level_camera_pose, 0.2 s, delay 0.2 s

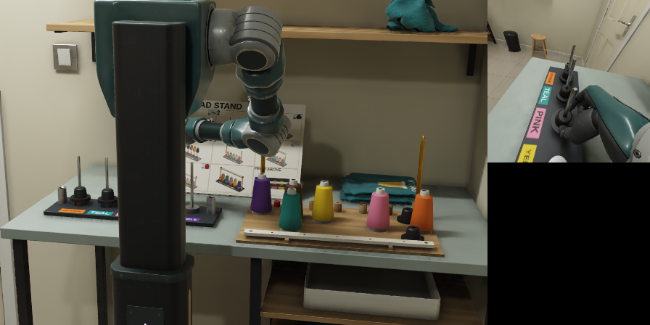R -289 543 1700, -16 92 -37, -92 0 40, 18, tips 14 23 125, 16 66 125, 6 45 63, -10 43 56, -22 42 51. Base. Camera 602, 1 26 97, 100 -2 0
R428636675484592463408500540018t500500500i500500500m500500500r500500500l500500500 B500500500

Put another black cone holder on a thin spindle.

R428637675484592464408500540003t500504499i500497499m500499503r500498503l500499503
